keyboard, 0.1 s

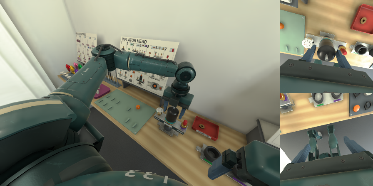R 209 264 22, 0 100 0, 79 0 -61, 110. L 159 347 306, 1 100 0, 79 -1 -62, 66. Base. Camera 479, 0 60 80, 100 0 0

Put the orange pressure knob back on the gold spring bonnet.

L> a1 r19
